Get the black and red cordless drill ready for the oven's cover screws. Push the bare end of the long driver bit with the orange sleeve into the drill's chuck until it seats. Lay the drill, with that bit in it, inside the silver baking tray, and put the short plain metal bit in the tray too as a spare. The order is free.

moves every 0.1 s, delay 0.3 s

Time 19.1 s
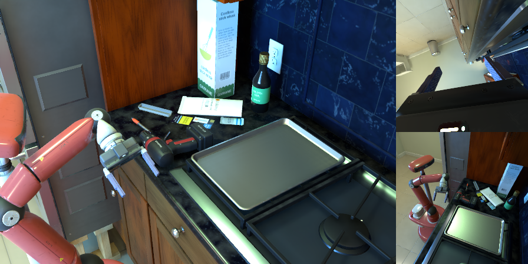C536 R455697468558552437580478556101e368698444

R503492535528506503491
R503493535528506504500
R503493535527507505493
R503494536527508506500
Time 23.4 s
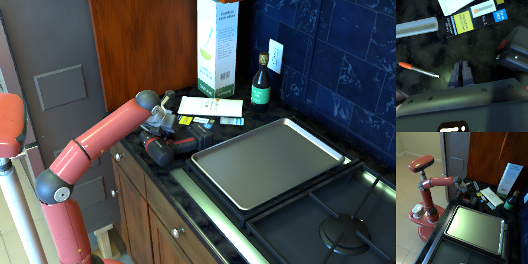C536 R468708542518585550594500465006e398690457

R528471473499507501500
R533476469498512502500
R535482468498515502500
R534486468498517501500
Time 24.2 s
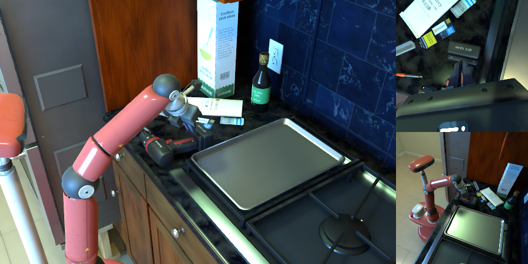C536 R491688521528587541582501443006e414691462

R530495473499518499500
R531496473500518499500
R531498473500517499500
R532499472500517498500
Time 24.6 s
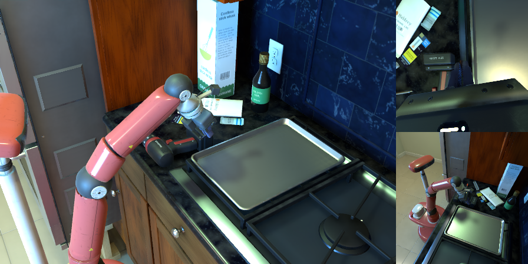C536 R504686509537588531564500423006e423692464

R535501472501517498500
R537503472501517497500
R540506472501516497500
R540509473501514497500
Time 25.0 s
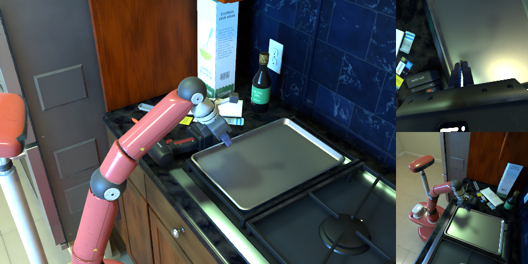C536 R519685498545587520542499409006e432694465

R538513479501509498500
R532515485501504499500
R523514492
R513511497
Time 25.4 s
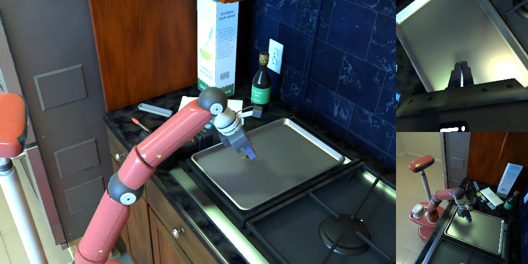C536 R536689486552585511520500402006e444699465

R504506500
R500503500
R499501500
R499502500
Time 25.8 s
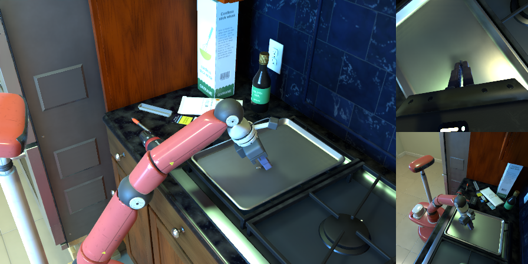C536 R545695483552585510518501402006e450702465

hold
hold
hold
R500501500500500500516
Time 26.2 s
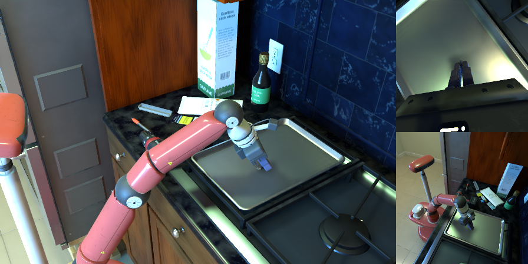C536 R545695483553584510518500402006e448701464

hold
hold
hold
hold
hold
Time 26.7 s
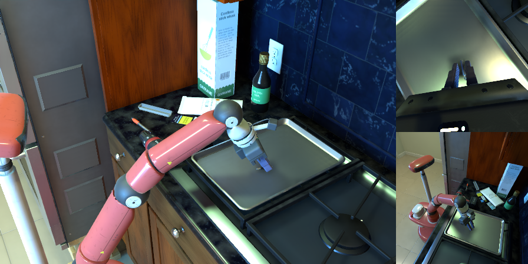C536 R545695483553584510519500402022e448701464

R492496498
R483490499
R471484503
R462483508499499500500
R456485514498493502500
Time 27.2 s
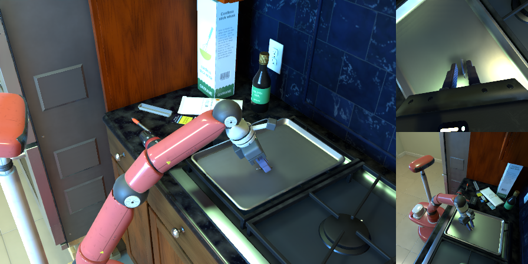C536 R543695483552585510518500402022e447700464

R454489519496486504500
R455492522494479506500
R455494525494474506503
R458497525494472506500
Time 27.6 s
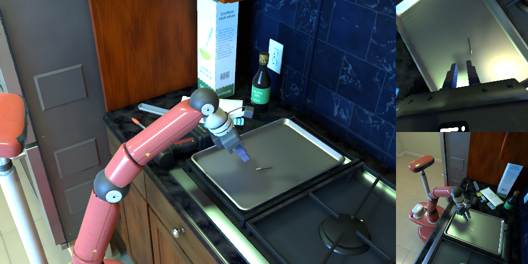C536 R526688488550586512526498403022e435695464

R460498524495472506504
R464499524497472505500
R465499523498471505505
R466500523498471504500
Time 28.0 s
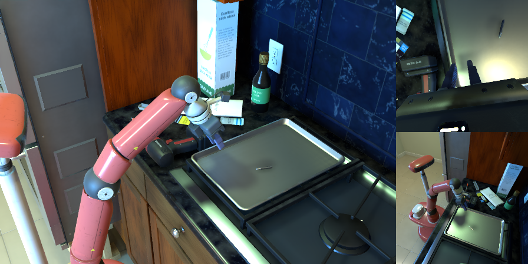C536 R507686499537591520561493421028e428693464

R467501523500471503505
R467500523501471503500
R468500523502471502505
R468502525503471502500
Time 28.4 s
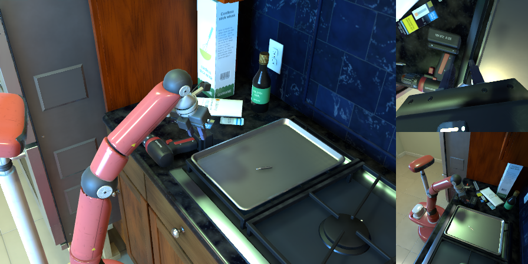C536 R492686510520593530589495455038e426693465

R467502524504471501504
R467502525506472500500
R467501526507472500503
R466502528508472500500
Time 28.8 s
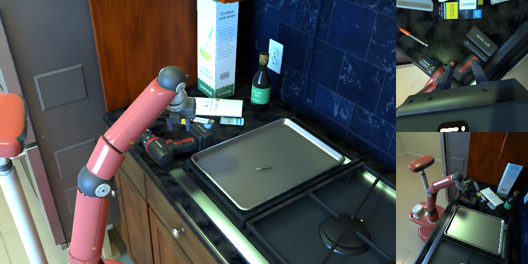C536 R478687521502593537600499497047e424692465

R465504530509472499500
R465504531509475499500
R468505530509479499500
R478506524507484499500
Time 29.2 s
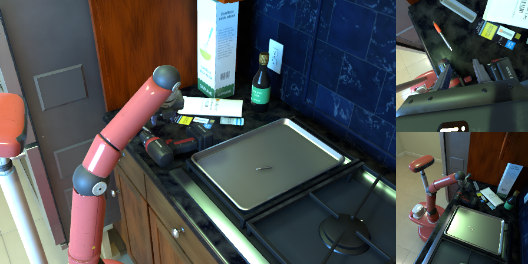C536 R463688534485588544592496539050e420692466

R488504516505490499500
R496502508
R499500501501499500500
hold
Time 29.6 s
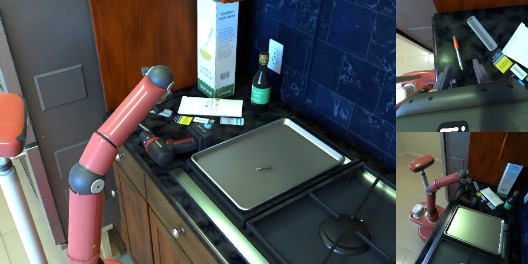C536 R451691546473584548576488564050e418691466

hold
hold
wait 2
R500499498
hold
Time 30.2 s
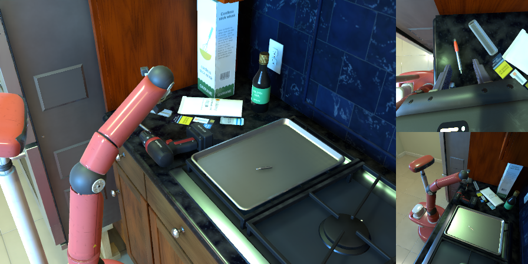C536 R451691548472583548575487565050e418691467

R500499498
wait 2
R496507502498500501493
R492515505495500503476
R489522507493499504500
R489527507491499504500
R492525506
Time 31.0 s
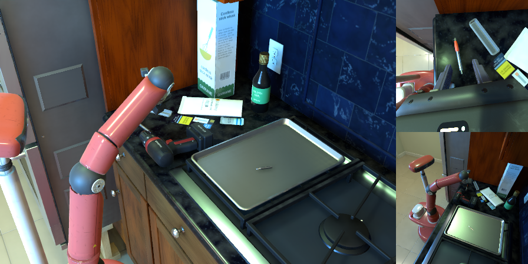C536 R450694548471584546575490565041e418691467

R494520504498500501500
R496513501
R499509501
R500505499
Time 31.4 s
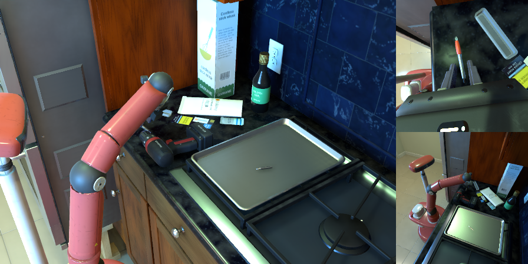C536 R446705552467586538575500566026e418692468

hold
hold
R500500499500500500474
hold
